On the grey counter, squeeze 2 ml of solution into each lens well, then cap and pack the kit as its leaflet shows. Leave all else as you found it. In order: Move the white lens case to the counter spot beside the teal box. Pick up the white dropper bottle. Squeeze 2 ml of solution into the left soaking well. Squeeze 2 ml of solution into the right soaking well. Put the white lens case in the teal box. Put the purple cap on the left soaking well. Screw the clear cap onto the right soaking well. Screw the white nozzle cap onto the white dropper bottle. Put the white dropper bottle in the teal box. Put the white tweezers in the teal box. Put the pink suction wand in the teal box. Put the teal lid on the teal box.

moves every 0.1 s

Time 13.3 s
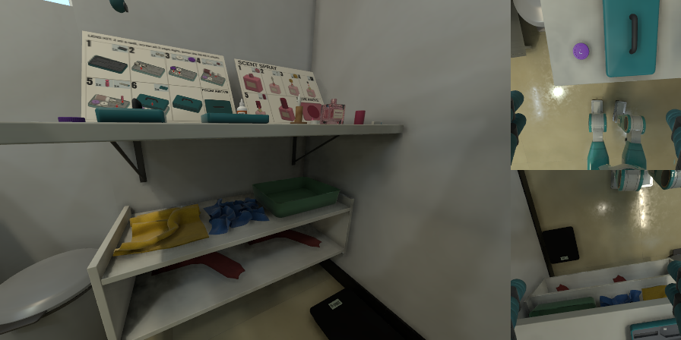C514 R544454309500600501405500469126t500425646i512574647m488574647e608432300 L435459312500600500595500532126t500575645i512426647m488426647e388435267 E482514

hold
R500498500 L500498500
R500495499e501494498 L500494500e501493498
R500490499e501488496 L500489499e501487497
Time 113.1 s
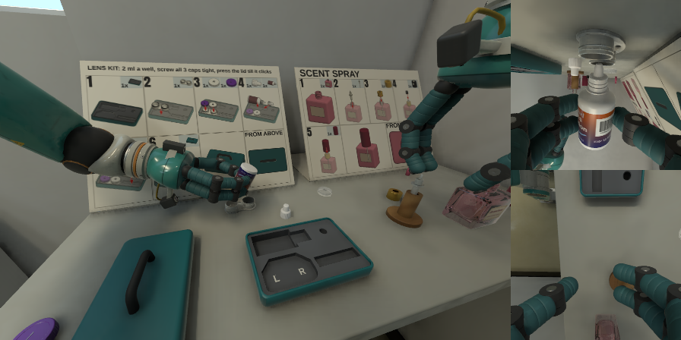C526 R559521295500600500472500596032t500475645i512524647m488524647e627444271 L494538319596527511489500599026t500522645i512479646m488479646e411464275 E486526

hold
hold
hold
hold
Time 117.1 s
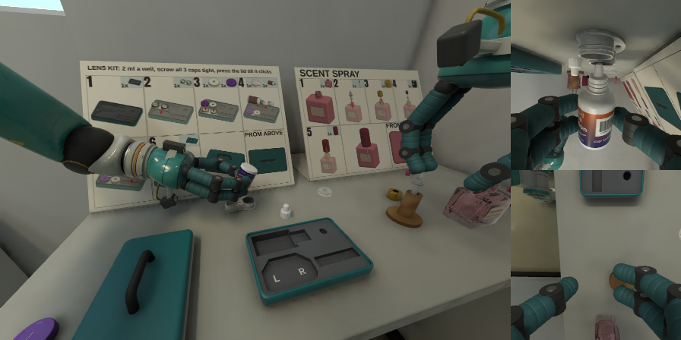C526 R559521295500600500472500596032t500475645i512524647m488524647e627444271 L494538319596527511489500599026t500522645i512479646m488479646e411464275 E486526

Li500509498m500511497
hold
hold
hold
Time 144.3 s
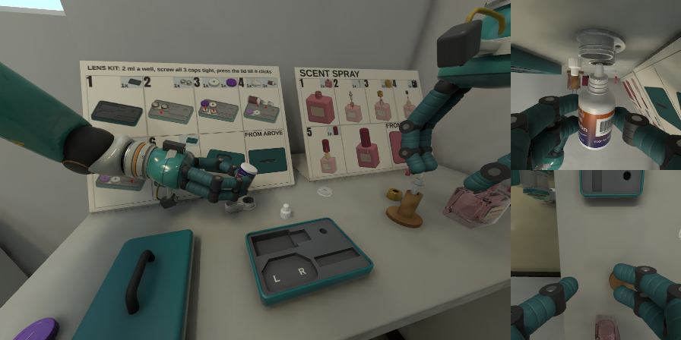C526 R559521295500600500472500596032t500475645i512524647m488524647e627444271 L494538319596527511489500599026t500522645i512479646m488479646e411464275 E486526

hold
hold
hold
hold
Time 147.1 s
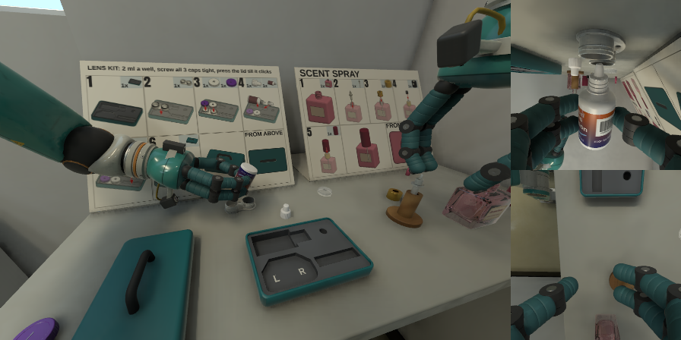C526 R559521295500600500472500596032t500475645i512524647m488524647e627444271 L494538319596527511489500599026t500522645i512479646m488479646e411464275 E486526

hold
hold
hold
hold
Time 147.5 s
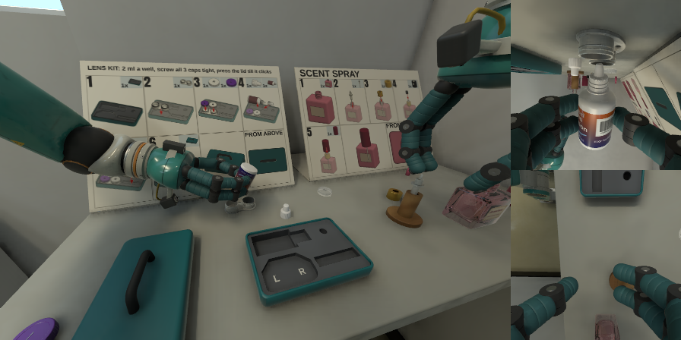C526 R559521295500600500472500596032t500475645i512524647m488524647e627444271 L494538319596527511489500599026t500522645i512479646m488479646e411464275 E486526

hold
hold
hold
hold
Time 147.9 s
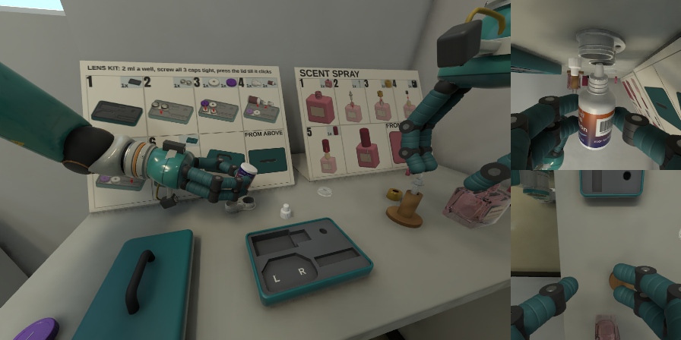C526 R559521295500600500472500596032t500475645i512524647m488524647e627444271 L494538319596527511489500599026t500522645i512479646m488479646e411464275 E486526

hold
hold
hold
hold
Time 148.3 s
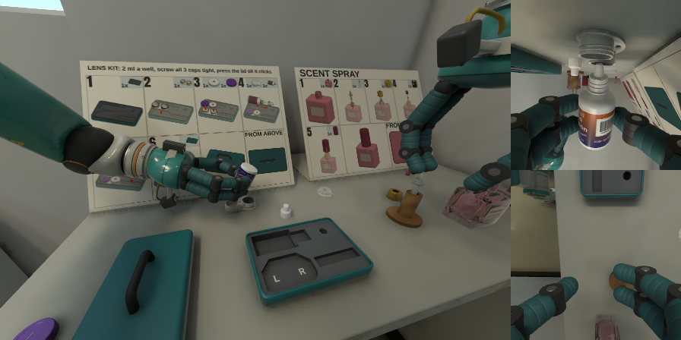C526 R559521295500600500472500596032t500475645i512524647m488524647e627444271 L494538319596527511489500599026t500522645i512479646m488479646e411464275 E486526

hold
hold
hold
hold
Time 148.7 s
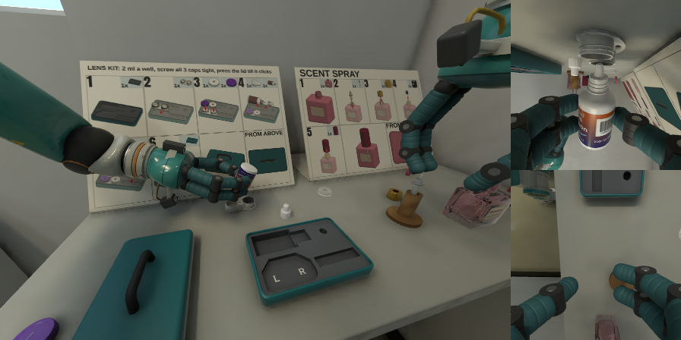C526 R559521295500600500472500596032t500475645i512524647m488524647e627444271 L494538319596527511489500599026t500522645i512479646m488479646e411464275 E486526

hold
hold
hold
hold
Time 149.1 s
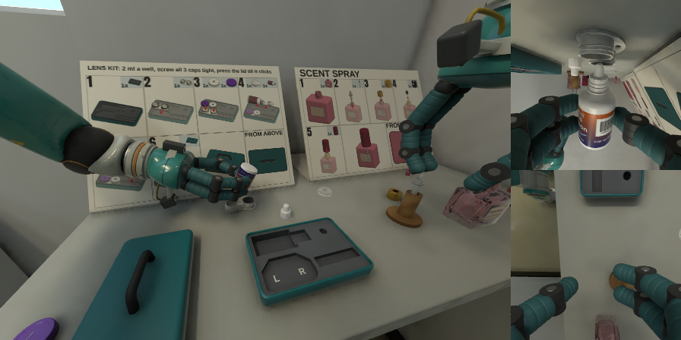C526 R559521295500600500472500596032t500475645i512524647m488524647e627444271 L494538319596527511489500599026t500522645i512479646m488479646e411464275 E486526

hold
hold
hold
hold
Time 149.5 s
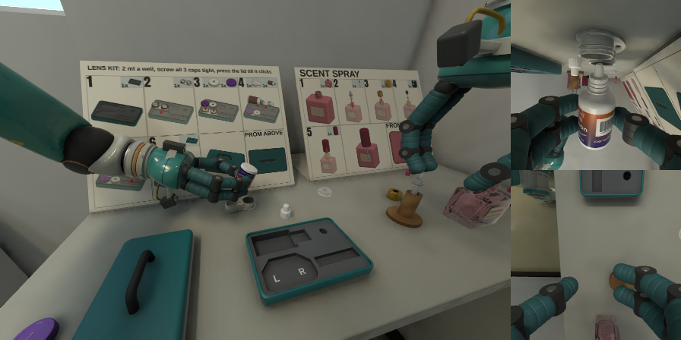C526 R559521295500600500472500596032t500475645i512524647m488524647e627444271 L494538319596527511489500599026t500522645i512479646m488479646e411464275 E486526

hold
hold
hold
hold
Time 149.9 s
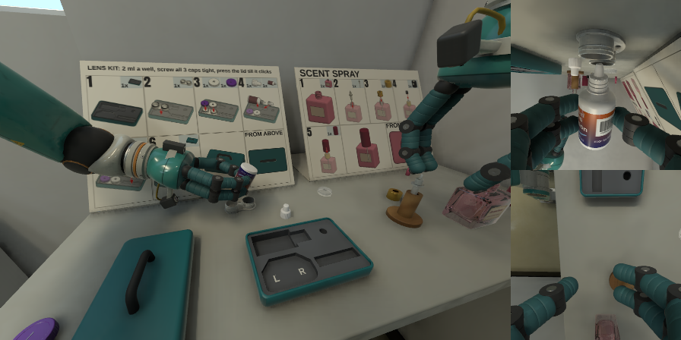C526 R559521295500600500472500596032t500475645i512524647m488524647e627444271 L494538319596527511489500599026t500522645i512479646m488479646e411464275 E486526

hold
hold
hold
hold
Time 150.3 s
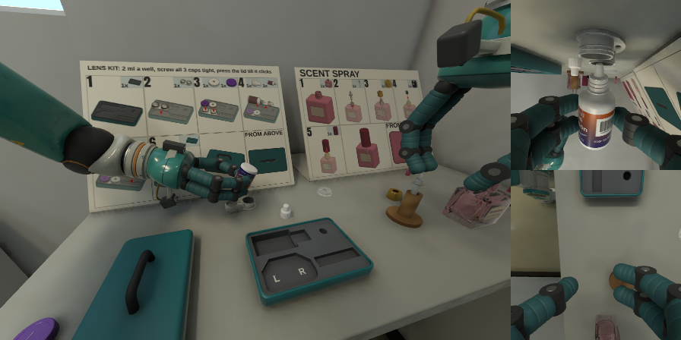C526 R559521295500600500472500596032t500475645i512524647m488524647e627444271 L494538319596527511489500599026t500522645i512479646m488479646e411464275 E486526

hold
hold
hold
hold
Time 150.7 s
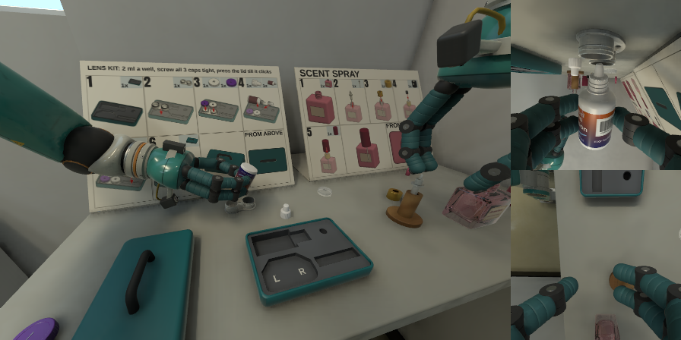C526 R559521295500600500472500596032t500475645i512524647m488524647e627444271 L494538319596527511489500599026t500522645i512479646m488479646e411464275 E486526

hold
hold
hold
hold
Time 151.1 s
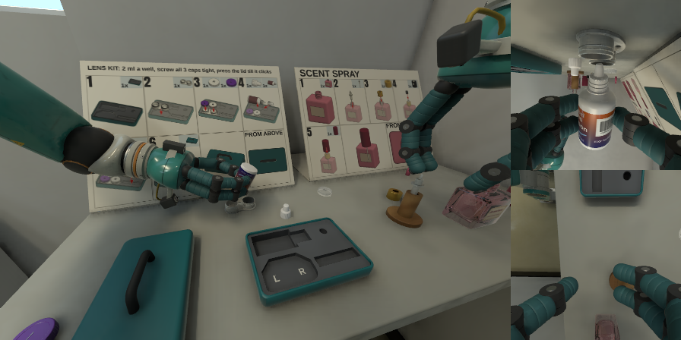C526 R559521295500600500472500596032t500475645i512524647m488524647e627444271 L494538319596527511489500599026t500522645i512479646m488479646e411464275 E486526

hold
hold
hold
hold
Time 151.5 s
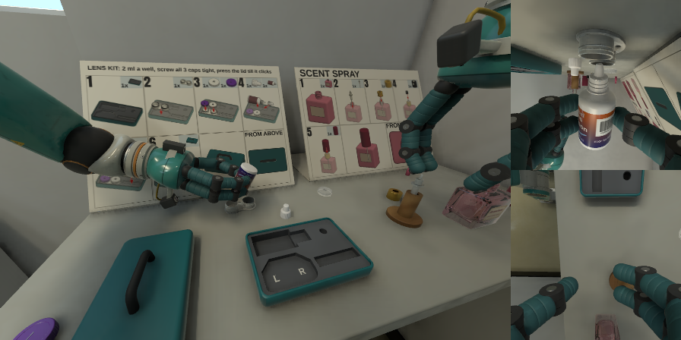C526 R559521295500600500472500596032t500475645i512524647m488524647e627444271 L494538319596527511489500599026t500522645i512479646m488479646e411464275 E486526

hold
hold
hold
hold
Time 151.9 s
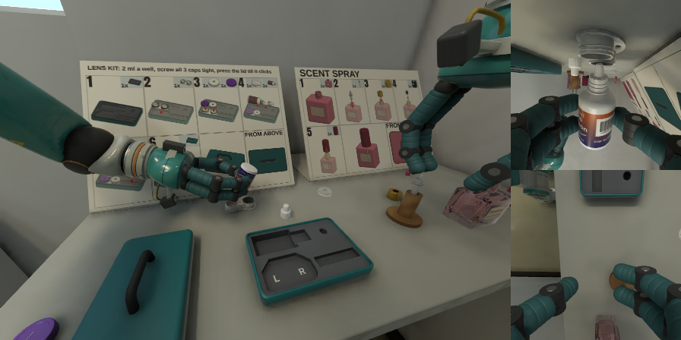C526 R559521295500600500472500596032t500475645i512524647m488524647e627444271 L494538319596527511489500599026t500522645i512479646m488479646e411464275 E486526

hold
hold
hold
hold
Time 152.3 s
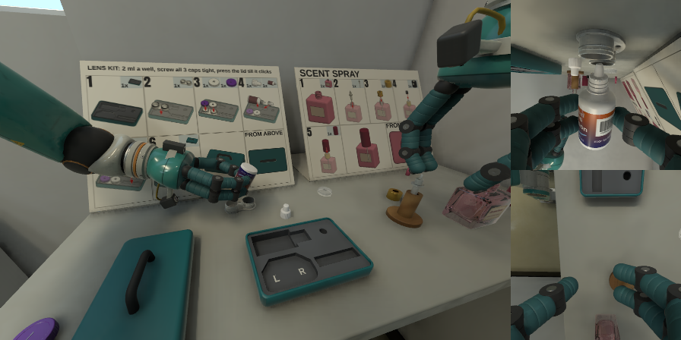C526 R559521295500600500472500596032t500475645i512524647m488524647e627444271 L494538319596527511489500599026t500522645i512479646m488479646e411464275 E486526

hold
hold
hold
hold
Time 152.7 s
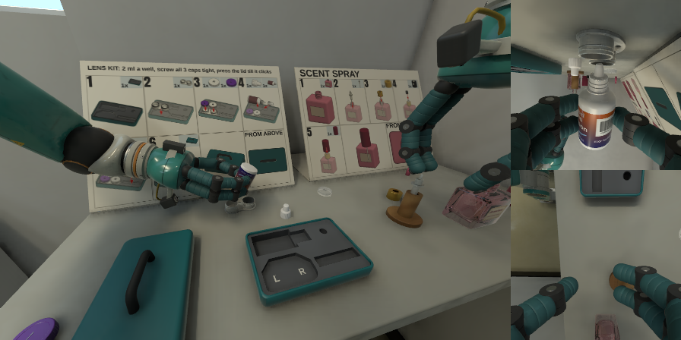C526 R559521295500600500472500596032t500475645i512524647m488524647e627444271 L494538319596527511489500599026t500522645i512479646m488479646e411464275 E486526

hold
hold
hold
hold
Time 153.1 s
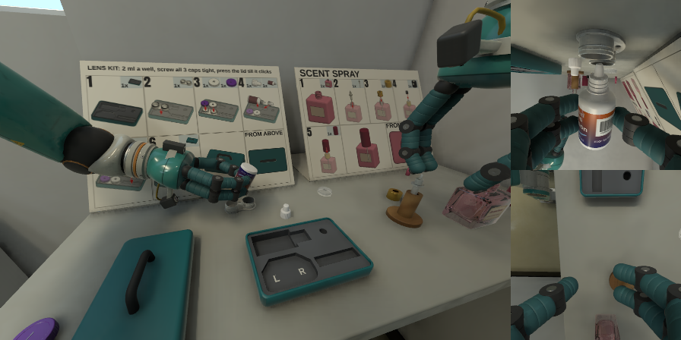C526 R559521295500600500472500596032t500475645i512524647m488524647e627444271 L494538319596527511489500599026t500522645i512479646m488479646e411464275 E486526

hold
Li500510497
hold
hold
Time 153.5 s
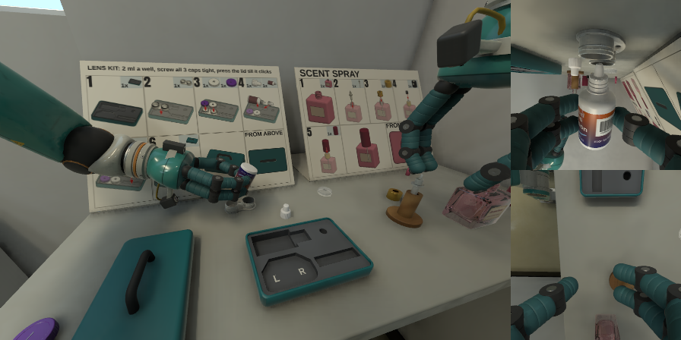C526 R559521295500600500472500596032t500475645i512524647m488524647e627444271 L494538319596527511489500599026t500522645i512479646m488479646e411464275 E486526

hold
hold
hold
hold
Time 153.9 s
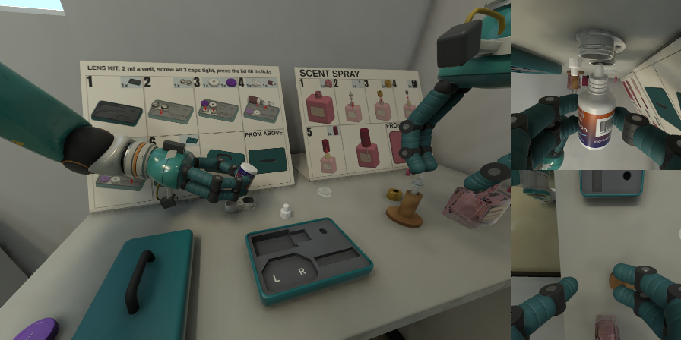C526 R559521295500600500472500596032t500475645i512524647m488524647e627444271 L494538319596527511489500599026t500522645i512479646m488479646e411464275 E486526

hold
hold
hold
hold
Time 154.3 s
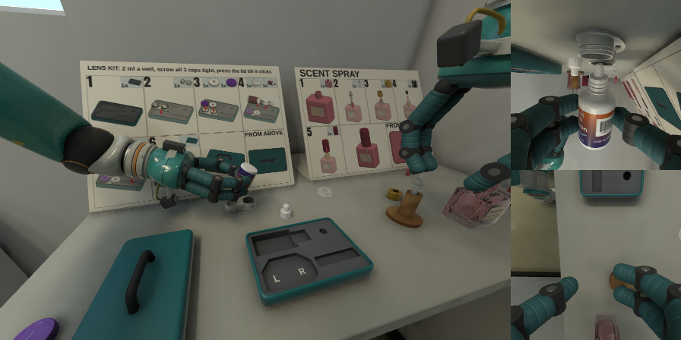C526 R559521295500600500472500596032t500475645i512524647m488524647e627444271 L494538319596527511489500599026t500522645i512479646m488479646e411464275 E486526

hold
hold
hold
hold
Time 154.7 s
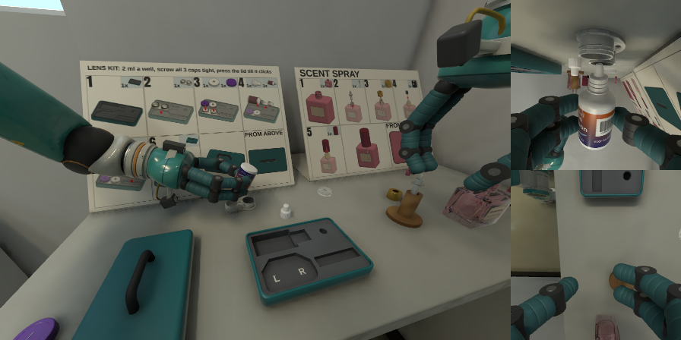C526 R559521295500600500472500596032t500475645i512524647m488524647e627444271 L494538319596527511489500599026t500522645i512479646m488479646e411464275 E486526

hold
hold
hold
hold
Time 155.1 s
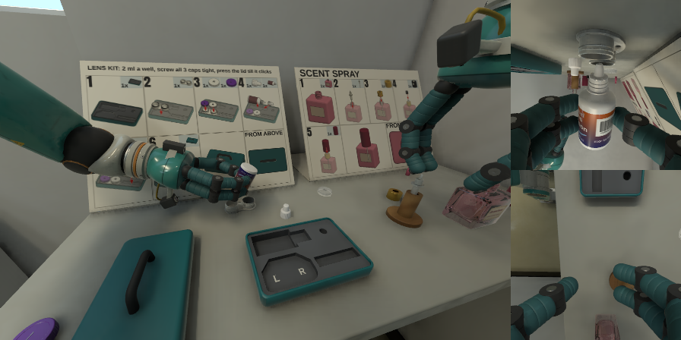C526 R559521295500600500472500596032t500475645i512524647m488524647e627444271 L494538319596527511489500599026t500522645i512479646m488479646e411464275 E486526

hold
hold
hold
hold
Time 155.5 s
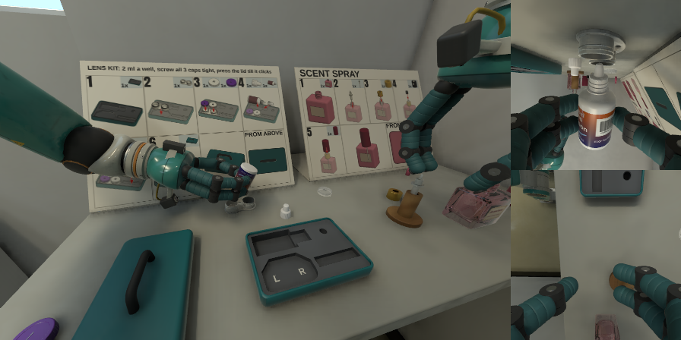C526 R559521295500600500472500596032t500475645i512524647m488524647e627444271 L494538319596527511489500599026t500522645i512479646m488479646e411464275 E486526

hold
hold
hold
hold
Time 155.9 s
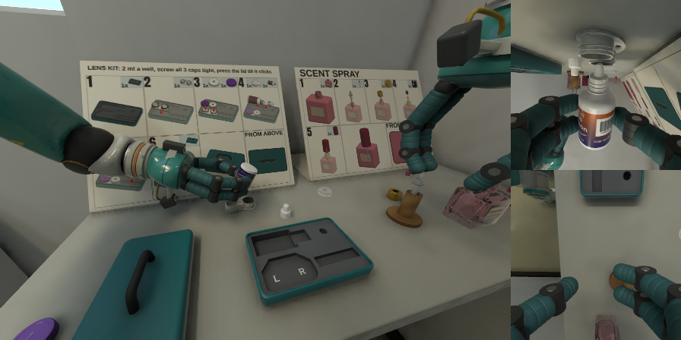C526 R559521295500600500472500596032t500475645i512524647m488524647e627444271 L494538319596527511489500599026t500522645i512479646m488479646e411464275 E486526

hold
hold
hold
hold
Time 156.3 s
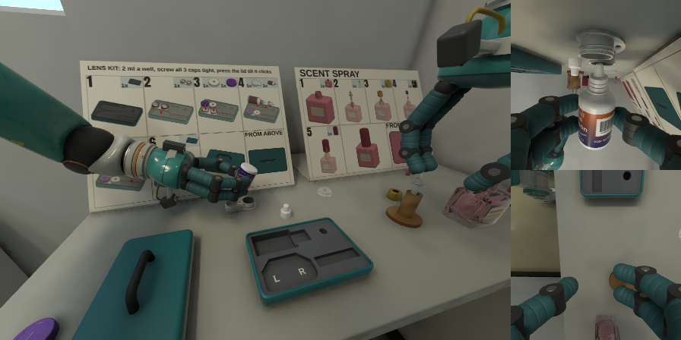C526 R559521295500600500472500596032t500475645i512524647m488524647e627444271 L494538319596527511489500599026t500522645i512479646m488479646e411464275 E486526

hold
hold
hold
hold
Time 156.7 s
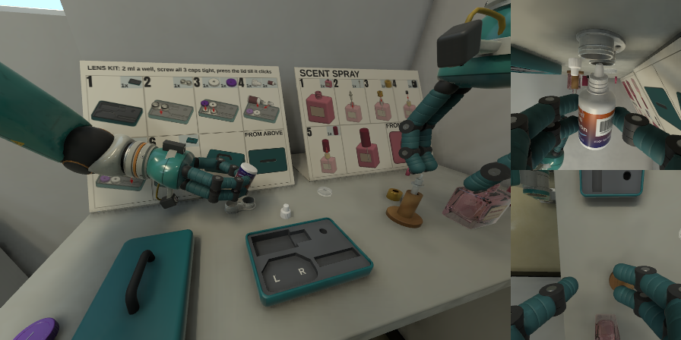C526 R559521295500600500472500596032t500475645i512524647m488524647e627444271 L494538319596527511489500599026t500522645i512479646m488479646e411464275 E486526

hold
hold
hold
hold
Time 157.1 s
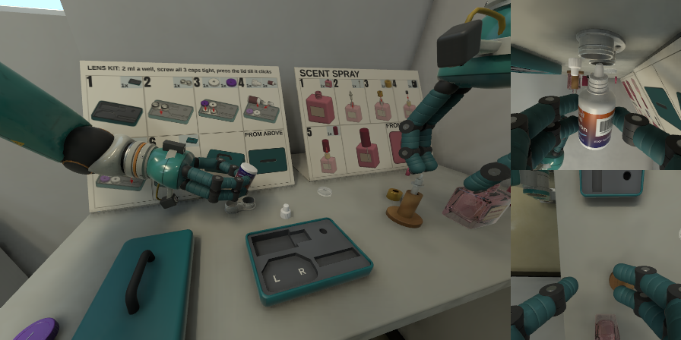C526 R559521295500600500472500596032t500475645i512524647m488524647e627444271 L494538319596527511489500599026t500522645i512479646m488479646e411464275 E486526

hold
hold
hold
hold
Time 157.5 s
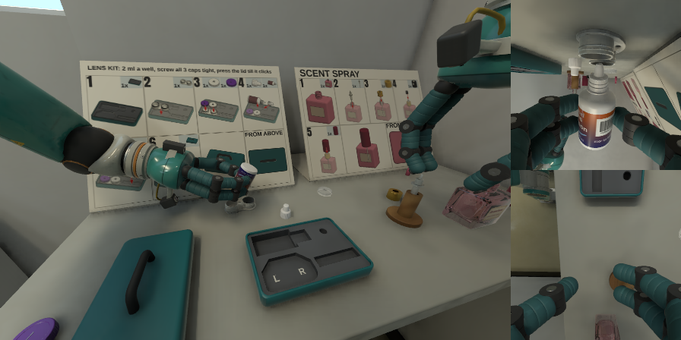C526 R559521295500600500472500596032t500475645i512524647m488524647e627444271 L494538319596527511489500599026t500522645i512479646m488479646e411464275 E486526

hold
hold
hold
hold
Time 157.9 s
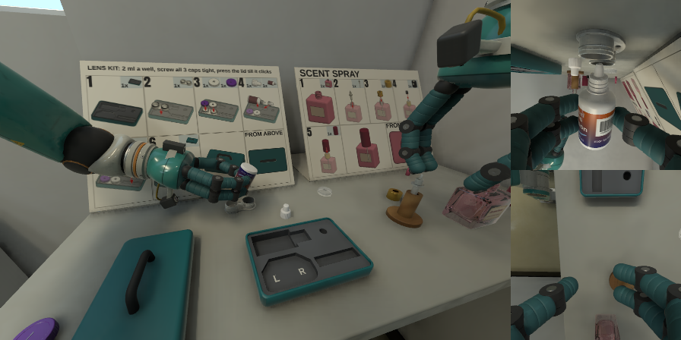C526 R559521295500600500472500596032t500475645i512524647m488524647e627444271 L494538319596527511489500599026t500522645i512479646m488479646e411464275 E486526

hold
hold
hold
hold
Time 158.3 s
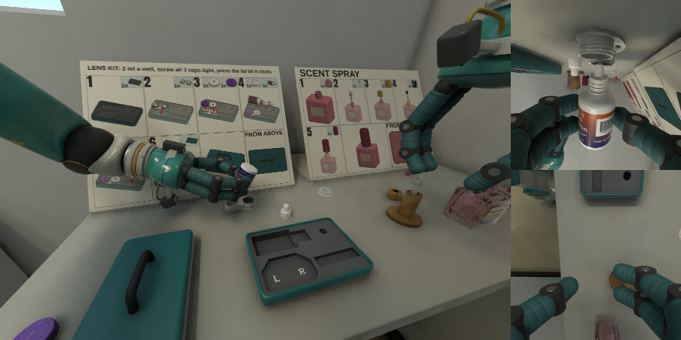C526 R559521295500600500472500596032t500475645i512524647m488524647e627444271 L494538319596527511489500599026t500522645i512479646m488479646e411464275 E486526

hold
hold
hold
hold
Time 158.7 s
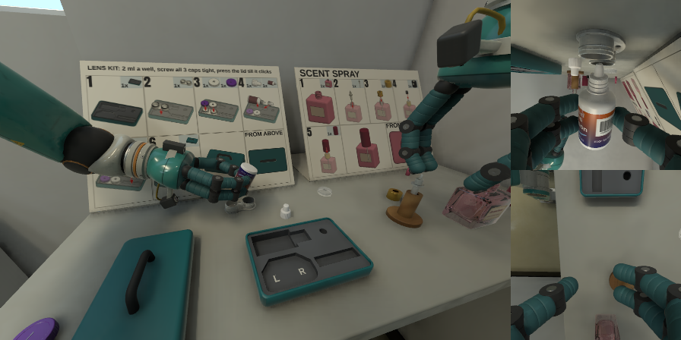C526 R559521295500600500472500596032t500475645i512524647m488524647e627444271 L494538319596527511489500599026t500522645i512479646m488479646e411464275 E486526

hold
hold
hold
hold
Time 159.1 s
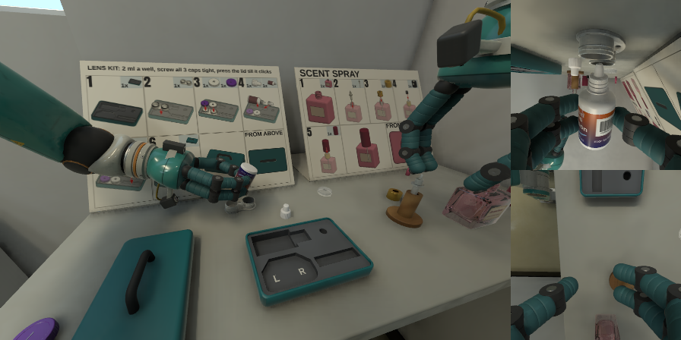C526 R559521295500600500472500596032t500475645i512524647m488524647e627444271 L494538319596527511489500599026t500522645i512479646m488479646e411464275 E486526

hold
hold
hold
hold
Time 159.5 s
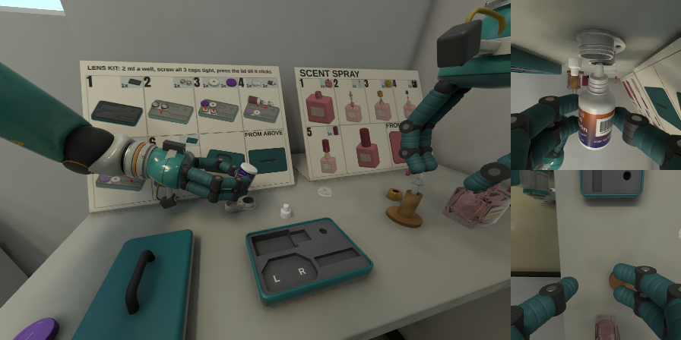C526 R559521295500600500472500596032t500475645i512524647m488524647e627444271 L494538319596527511489500599026t500522645i512479646m488479646e411464275 E486526

hold
hold
hold
hold
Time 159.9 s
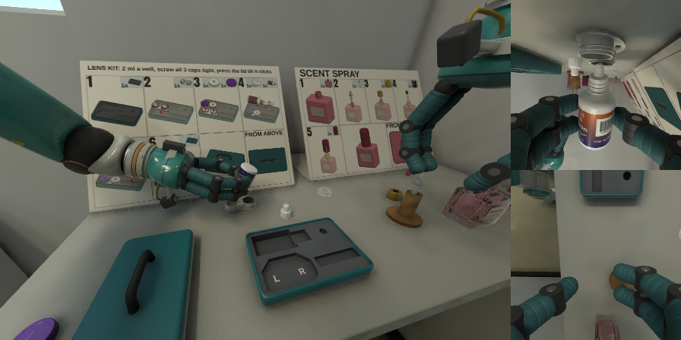C526 R559521295500600500472500596032t500475645i512524647m488524647e627444271 L494538319596527511489500599026t500522645i512479646m488479646e411464275 E486526

hold
hold
hold
hold
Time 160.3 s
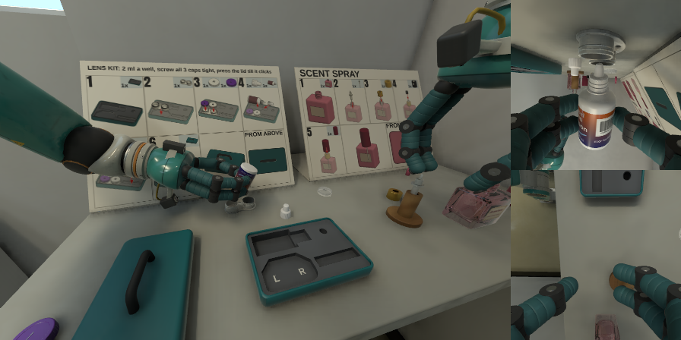C526 R559521295500600500472500596032t500475645i512524647m488524647e627444271 L494538319596527511489500599026t500522645i512479646m488479646e411464275 E486526

hold
hold
hold
hold
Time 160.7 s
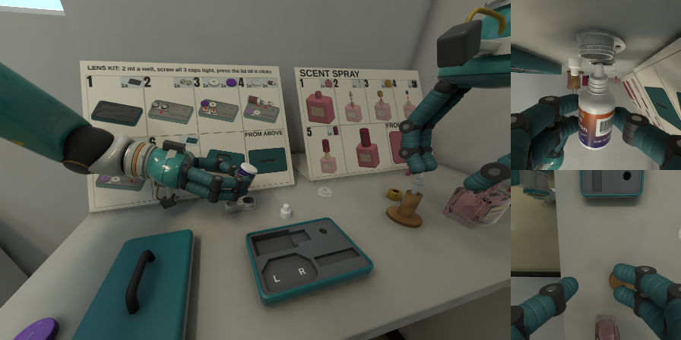C526 R559521295500600500472500596032t500475645i512524647m488524647e627444271 L494538319596527511489500599026t500522645i512479646m488479646e411464275 E486526

L500499499
hold
L500499499
L500500499
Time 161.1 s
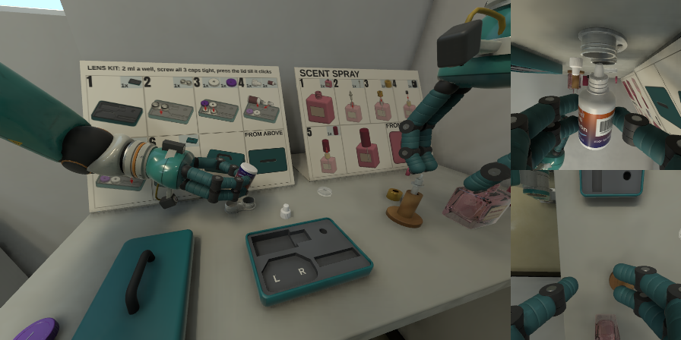C526 R559521295500600500472500596032t500475645i512524647m488524647e627444271 L494538318596527511489500599026t500522645i512479646m488479646e411463275 E486526

hold
hold
hold
hold
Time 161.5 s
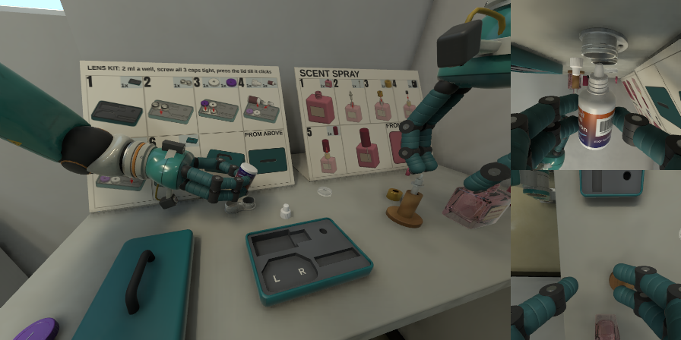C526 R559521295500600500472500596032t500475645i512524647m488524647e627444271 L494538318596527511489500599026t500522645i512479646m488479646e411463275 E486526

hold
hold
hold
hold
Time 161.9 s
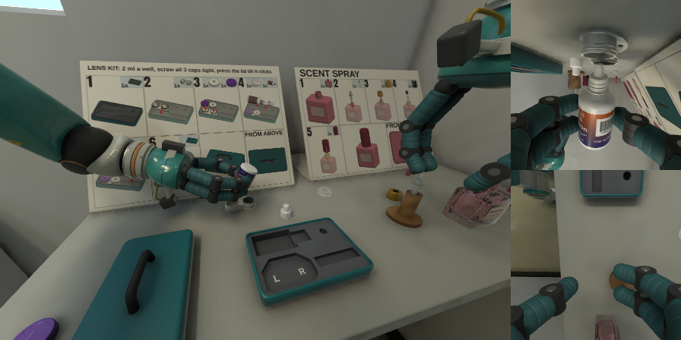C526 R559521295500600500472500596032t500475645i512524647m488524647e627444271 L494538318596527511489500599026t500522645i512479646m488479646e411463275 E486526

hold
hold
hold
hold
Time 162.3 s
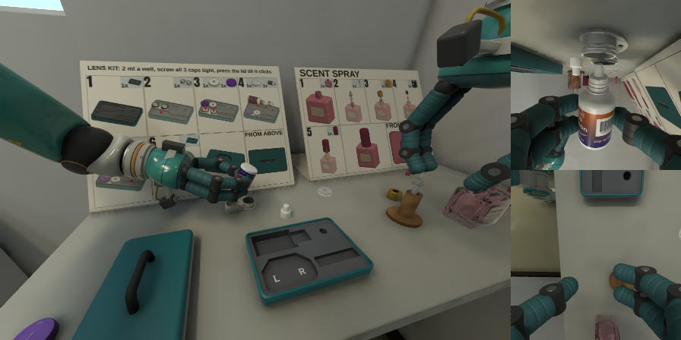C526 R559521295500600500472500596032t500475645i512524647m488524647e627444271 L494538318596527511489500599026t500522645i512479646m488479646e411463275 E486526

hold
hold
hold
hold
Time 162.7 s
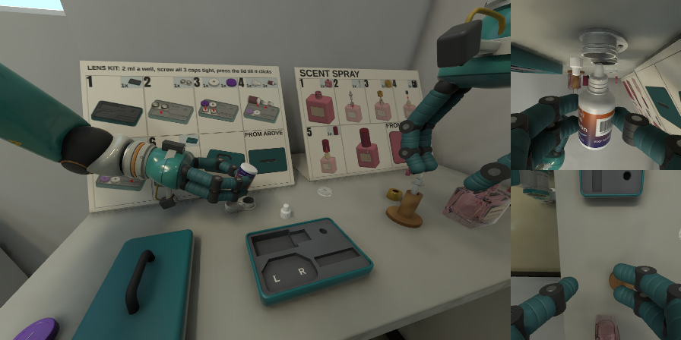C526 R559521295500600500472500596032t500475645i512524647m488524647e627444271 L494538318596527511489500599026t500522645i512479646m488479646e411463275 E486526

hold
hold
hold
hold
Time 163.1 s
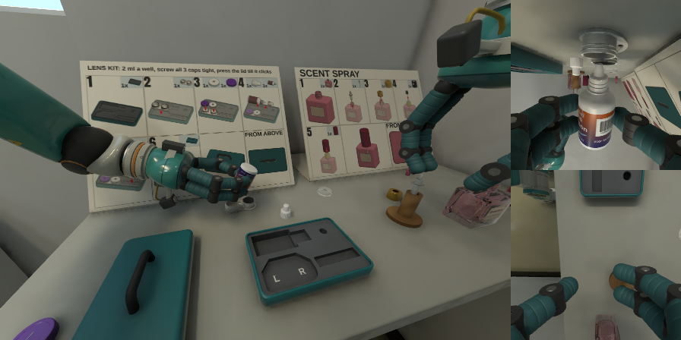C526 R559521295500600500472500596032t500475645i512524647m488524647e627444271 L494538318596527511489500599026t500522645i512479646m488479646e411463275 E486526

hold
hold
hold
hold
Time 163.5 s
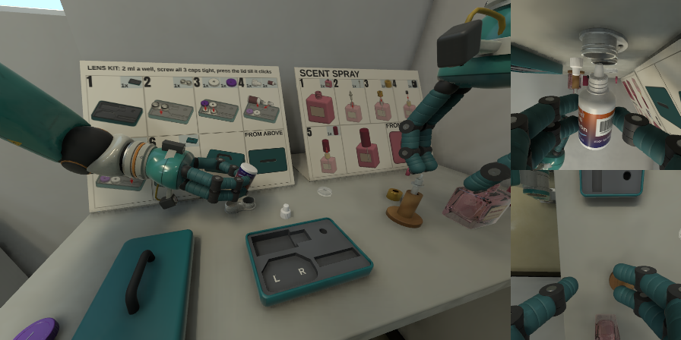C526 R559521295500600500472500596032t500475645i512524647m488524647e627444271 L494538318596527511489500599026t500522645i512479646m488479646e411463275 E486526

hold
hold
hold
hold
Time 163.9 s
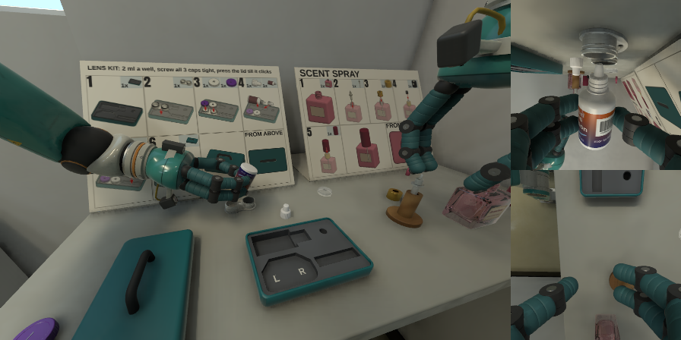C526 R559521295500600500472500596032t500475645i512524647m488524647e627444271 L494538318596527511489500599026t500522645i512479646m488479646e411463275 E486526

hold
hold
hold
hold
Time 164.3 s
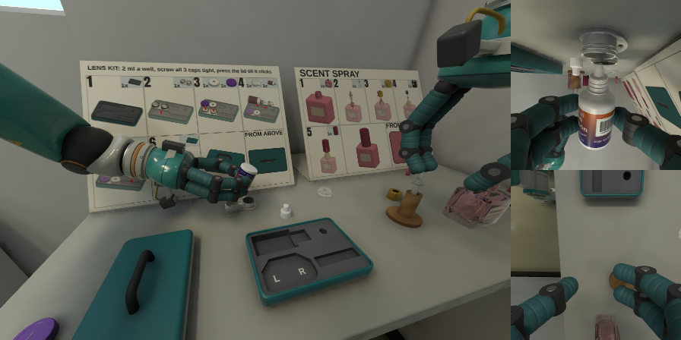C526 R559521295500600500472500596032t500475645i512524647m488524647e627444271 L494538318596527511489500599026t500522645i512479646m488479646e411463275 E486526

hold
hold
hold
hold
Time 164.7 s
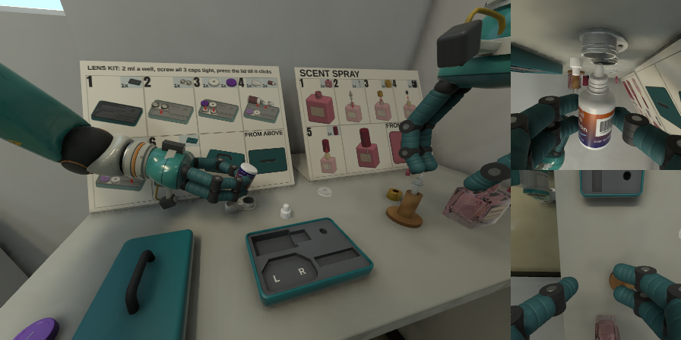C526 R559521295500600500472500596032t500475645i512524647m488524647e627444271 L494538318596527511489500599026t500522645i512479646m488479646e411463275 E486526

hold
hold
hold
hold
